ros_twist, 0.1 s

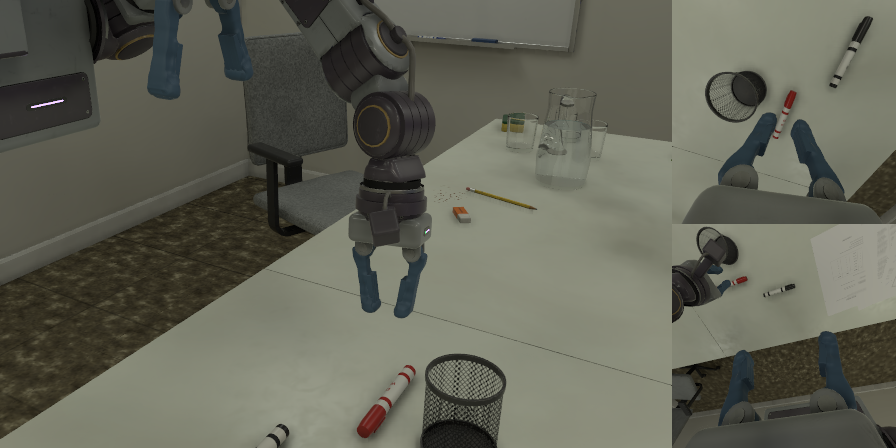R 368 4 410, 0 0 -100, 0 -100 0, 72. L 467 147 170, 7 -14 -99, -99 -12 -6, 17. Camera 719 -397 503, -46 80 -39, 86 50 1

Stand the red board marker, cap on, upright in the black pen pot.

right_twist: {linear: {x: 0.000, y: 0.000, z: 0.000}, angular: {x: 0.00, y: 0.00, z: 0.00}}
right_gripper: {position: 0.072}
left_twist: {linear: {x: -0.030, y: -0.015, z: -0.176}, angular: {x: 0.39, y: 0.14, z: -0.15}}
left_gripper: {position: 0.046}
